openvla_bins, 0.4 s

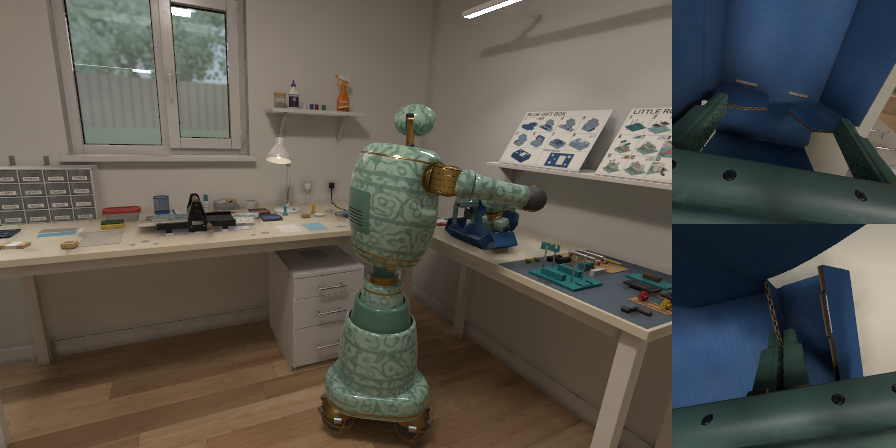R 737 79 1628, 27 89 36, 38 25 -89, 2. L 641 -15 1793, -7 97 24, -92 3 -39, 107. Base. Camera 501, 4 -97 -26

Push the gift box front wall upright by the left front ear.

128 128 128 128 128 128 9 132 133 131 129 128 129 225 128 128 128
